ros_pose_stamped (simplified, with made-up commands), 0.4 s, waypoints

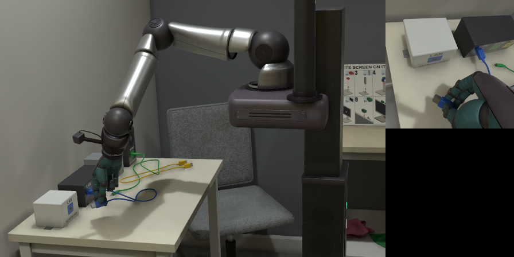R 484 274 75, -14 34 -93, 73 -60 -33, 3, tips 20 52 119, 21 73 127, 2 68 126, -9 33 68, -20 33 62. Base. Camera -227 1430 615, 34 -91 -25, -94 -33 -5
pose: {position: {x: 0.4835, y: 0.2745, z: 0.0755}, orientation: {x: -0.894, y: -0.405, z: -0.007, w: 0.189}}
gripper: {position: 0.0030}
thumb: {thumb_x: 0.0203, thumb_y: 0.0525, thumb_z: 0.1187}
index: {index_x: 0.0212, index_y: 0.0729, index_z: 0.1272}
middle: {middle_x: 0.0022, middle_y: 0.0680, middle_z: 0.1255}
ring: {ring_x: -0.0094, ring_y: 0.0330, ring_z: 0.0677}
little: {little_x: -0.0197, little_y: 0.0335, little_z: 0.0619}
base: {forward: 0.0000, left: 0.0000, turn_left: 0.000}

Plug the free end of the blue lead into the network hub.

pose: {position: {x: 0.4953, y: 0.2650, z: 0.0708}, orientation: {x: -0.906, y: -0.178, z: 0.000, w: 0.384}}
gripper: {position: 0.0000}
thumb: {thumb_x: 0.0181, thumb_y: 0.0769, thumb_z: 0.1023}
index: {index_x: 0.0209, index_y: 0.0553, index_z: 0.1229}
middle: {middle_x: 0.0042, middle_y: 0.0513, middle_z: 0.1183}
ring: {ring_x: -0.0096, ring_y: 0.0328, ring_z: 0.0673}
little: {little_x: -0.0188, little_y: 0.0338, little_z: 0.0619}
base: {forward: 0.0001, left: 0.0000, turn_left: 0.000}
